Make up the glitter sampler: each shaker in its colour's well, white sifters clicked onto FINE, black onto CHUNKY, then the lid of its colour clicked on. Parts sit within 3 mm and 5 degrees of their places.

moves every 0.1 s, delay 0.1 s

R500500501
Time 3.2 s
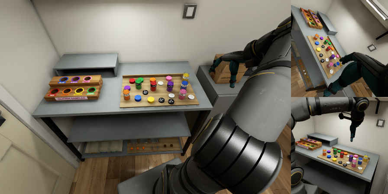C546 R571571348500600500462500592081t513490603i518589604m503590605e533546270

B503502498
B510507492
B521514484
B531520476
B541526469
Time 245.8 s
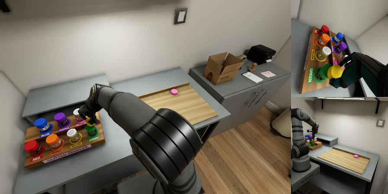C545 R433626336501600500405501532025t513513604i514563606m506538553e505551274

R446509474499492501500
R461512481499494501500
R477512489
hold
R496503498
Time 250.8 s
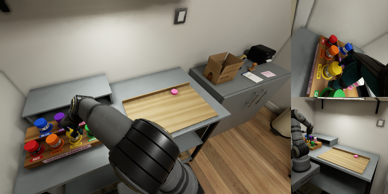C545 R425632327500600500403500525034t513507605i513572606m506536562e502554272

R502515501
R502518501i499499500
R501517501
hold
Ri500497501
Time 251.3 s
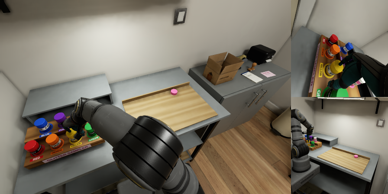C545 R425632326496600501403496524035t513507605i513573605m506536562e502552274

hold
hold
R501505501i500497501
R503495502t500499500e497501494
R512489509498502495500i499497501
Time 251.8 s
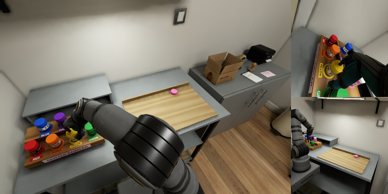C545 R425634327496600501403496525036t513507605i513573605m506536562e502554274

R524485518499506496500
R539486528499513498500i500499500
R550491536500519498500i501501500
R557497541500524499500i501502500e533491510
R559501543500526499500e530493508
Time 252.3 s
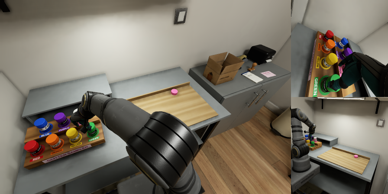C545 R437630334500600500407500537035t513506605i513571606m506536562e512551275

R560503544500527500500e519496500
R560504544499528500500e507499495
R561505544500528500500e498501493
R561504544500528499500e496501495
R561505544500528499500
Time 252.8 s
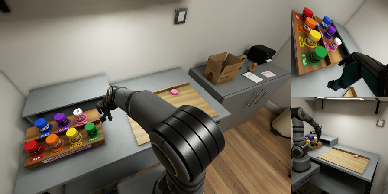C545 R458631350499600500425500566036t513506605i513572606m506536562e516551274

R561505544500528499500
R561506544500528500500
R561507543501528500500
R561507544501528500500
R560508544500527499500
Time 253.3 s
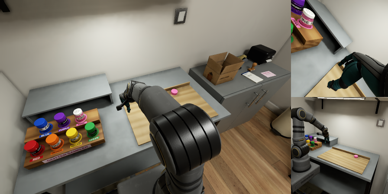C545 R481633366499600500453500588036t513506605i513572606m506536562e515551278

R560509544500527499500
R561510544500528499500
R562511544500528500500
R562511544500528500500
R562511543500528500500
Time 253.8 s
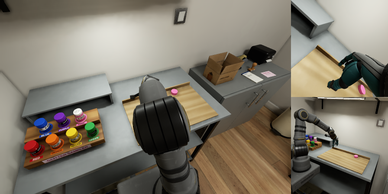C545 R503636382500600500486500599036t513506605i513572606m506536562e505555288

R561511543500528500500e475526543
R561510543501528500500e477530546
R560510543501528500500
R560510544501527499500
R560510543501527499500
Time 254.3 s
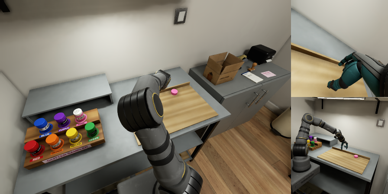C545 R525640398500600500522501598036t513506605i513572606m506536562e497566305

R559511543500527499500
R557511541500526500500
R549515535500523500500
R538518527501519500500
R524516516
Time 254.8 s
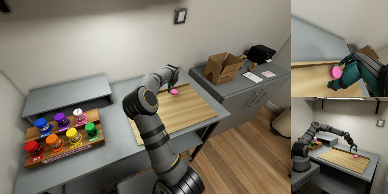C545 R545642413500600499552501586036t513506605i513572606m506536562e500580323

hold
hold
hold
hold
hold
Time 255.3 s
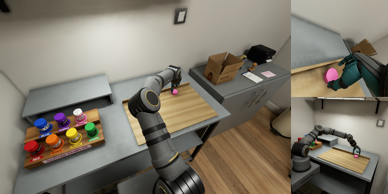C545 R549646416500600500558500581036t513506605i513572606m506536562e501583325

hold
R500500500
hold
R499500499
hold
hold
R500500500
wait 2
R502509499500501500500
R503516498
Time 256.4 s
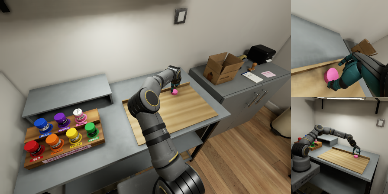C545 R549646416500600500558500581036t513506605i513572606m506536562e500583325

R503521498
R502518499t500502500i500499500
Rt500507500i500494500
Rt500511500i500490500
Rt500511500i500490500
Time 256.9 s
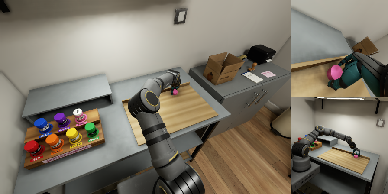C545 R550652416500600500559500581028t513511605i513567606m506536562e500585326

R500499499t500510500i500489500
R494491497500499500500t500501499i500496499e494497495
R485482493500497500500t500506499i501491498m500500498e489490488
R468477485500490500500t501512498i502486497m500500497e484478477
R452476478500483500500t501514498
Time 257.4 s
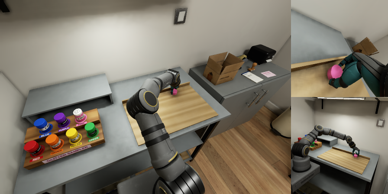C545 R546649414500600500557500582025t513512605i513563605m506536561e498583323

R440478471499478500500t501516497i501486497m500500497
R433480468499475500500m500500497
R430481466499474500500
R429481466499473500500m500500497
R430481466499473500500e500468453
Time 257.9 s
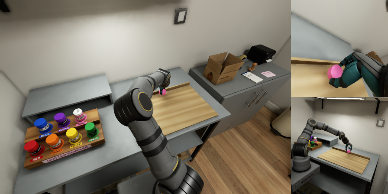C545 R523643402501600500530500595024t513513604i513563605m506536557e493570307

R430481466499473500500e503472455
R430482466499473501500t501514498m500500498e506476458
R429482466500473501500e509478461
R430482466500473501500e511481464
R429482466500473500500
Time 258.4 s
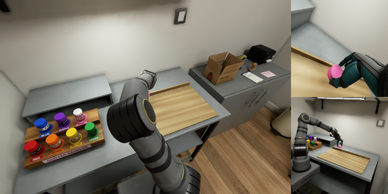C545 R497636390500600501496499600024t513513605i513563605m506536554e495561291

R429482466499473500500t501515497m500501499
R429482466499473500500
R429483466499473500500
R429484466499473501500
R429485466500473501500
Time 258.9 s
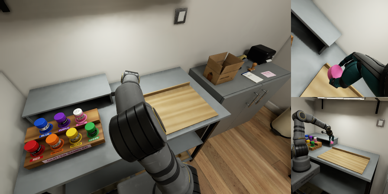C545 R471629377501600500463500593025t513513604i513563605m506537553e499556282

R429485466500473501500e500499492
R428486465500473500500
R428486465500473500500
R428488466499473500500
R429489466499473501500
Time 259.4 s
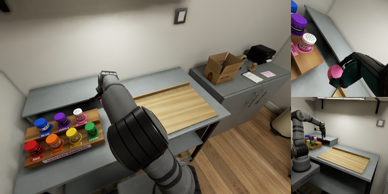C545 R444624365501600500433500574025t513513604i513563605m506537553e498557280

R432491468499474501500
R437494470500476501500
R449500475500480501500e481512504
R462506481500485501500
R477507489
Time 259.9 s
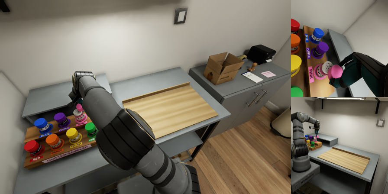C545 R421623354500600500415500552025t513513604i513563605m506537553e491561281

hold
R496502498500498500500
hold
hold
hold
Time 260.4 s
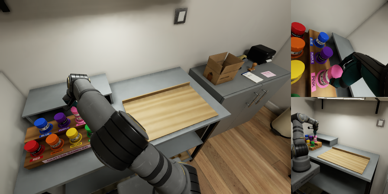C545 R418624352500600500412500548025t513513604i513563605m506537553e490562282

hold
hold
R501499502
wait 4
R502500500
R502502500
R502504500
R501506500
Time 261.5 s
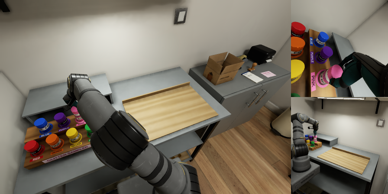C545 R419625353500600500412500548025t513513604i513563605m506537553e490562282

R501507501
R501508501
R501508501
R501508501
R501508501
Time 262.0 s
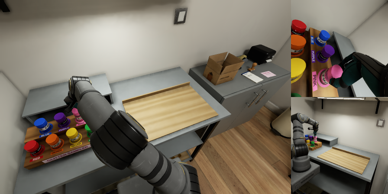C545 R419627353500600500412500548025t513513604i513563605m506537553e489562282

R501507501
hold
hold
hold
Rt500512498i501488498
Rt500505500i500495500
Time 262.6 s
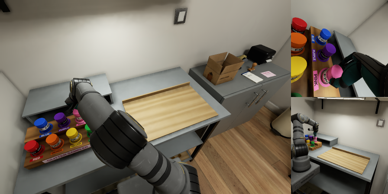C545 R419629353500600500412500548026t513512604i513564606m506537553e489562283

Rt500499500i500501500
Rt500499500i500501500
Rt500499500i500502500
Rt500498500i500502500
Rt500496500i500505500
Rm500499504
Rt500498500m500499506
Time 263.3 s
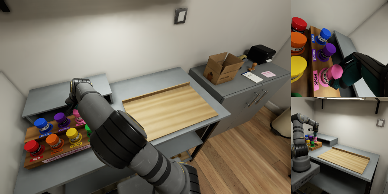C545 R419629353500600500412500548032t513508604i513569605m506537554e489562282

Rm500499506
Rt500499500i500502500m500500505
R501492500m500500504
R501484500
R503480499
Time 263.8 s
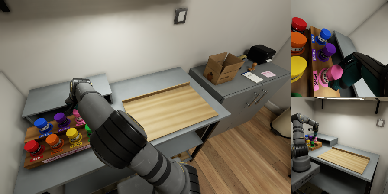C545 R419628353500600500412500548034t513507604i512571605m506536562e489562282

R506483498
R515490494
R522497489
R523502489
R518506491
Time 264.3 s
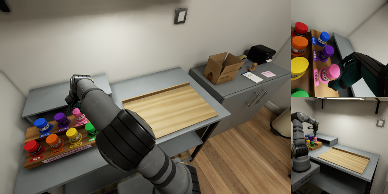C545 R423624350500600500412500548034t513507604i512572605m506536562e495558280

R511510495
R506515498
R503516500
R502519500
R501519501
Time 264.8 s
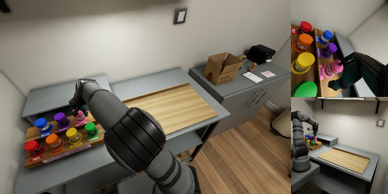C545 R425624349498600502412498548035t513507604i512573605m506536562e497555280

Ri501497500
Ri501497501
hold
Ri501496501
R501517500497500495500i501496501
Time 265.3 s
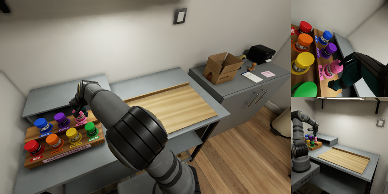C545 R425625349496600503412495548036t513507604i513573604m506536562e497555281

R501516500
R501508500i500496502
R501496500t500499500i500497502
R507484498t500493500i500503502
R517472496t500489500i501509500
R534459491i501510499
R551452486i500507499
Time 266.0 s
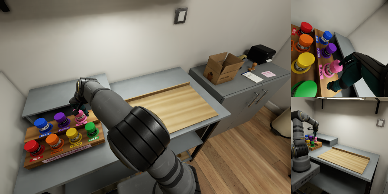C545 R428622348499600501412499548046t513499605i513579606m506536562e503554279

R561454483
R564458482
R558464485
R549468488i500499500
R535477492
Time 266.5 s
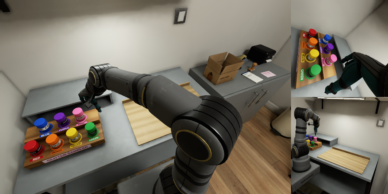C545 R449606342500600500412500548052t513495604i513584605m506536562e535551282

R521485496
hold
hold
hold
hold
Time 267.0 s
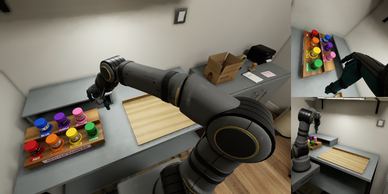C545 R455601340500600500412500548051t513496604i513583605m506536562e541552281

hold
hold
hold
R499501500
hold
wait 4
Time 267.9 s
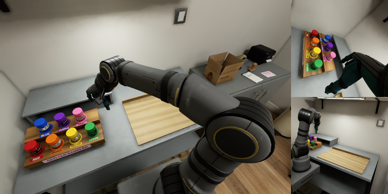C545 R455602340500600500412500548051t513496604i513583605m506536562e541552281

hold
hold
hold
hold
hold
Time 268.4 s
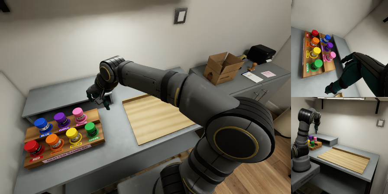C545 R455602340500600500412500548051t513496604i513583605m506536562e541552281

done
